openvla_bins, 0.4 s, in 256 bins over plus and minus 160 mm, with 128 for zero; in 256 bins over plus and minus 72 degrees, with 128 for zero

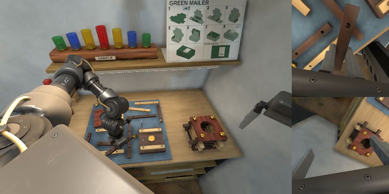R 319 106 307, 0 70 72, -73 -49 47, 110. L -139 258 657, 0 70 72, 62 56 -55, 19. Base. Head 32 46. Camera 762, 0 -70 -72

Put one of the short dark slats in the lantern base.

128 128 128 128 128 128 255 154 98 126 128 107 107 25 128 128 128 128 128
